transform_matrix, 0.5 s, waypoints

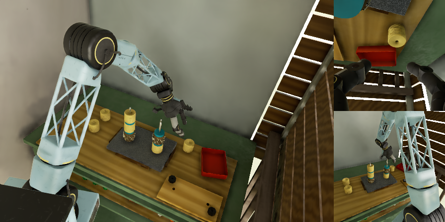R 615 -401 189, -3 -52 -85, 100 -7 1, 65, tips 0 -45 176, 30 123 159, 0 43 178, -30 125 157. Camera -345 -345 1062, 77 3 -64, 13 -98 12
matrix: 0.066 0.997 -0.033 0.615 0.848 -0.073 -0.524 -0.401 -0.525 0.006 -0.851 0.189; gripper: 0.065; thumb: 0.000 -0.045 0.176; index: 0.030 0.123 0.159; middle: 0.000 0.043 0.178; ring: -0.030 0.125 0.157

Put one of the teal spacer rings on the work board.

matrix: -0.058 0.998 0.037 0.576 0.850 0.069 -0.523 -0.302 -0.524 0.001 -0.852 0.213; index: 0.030 0.126 0.156; middle: 0.000 0.042 0.178; ring: -0.030 0.124 0.158
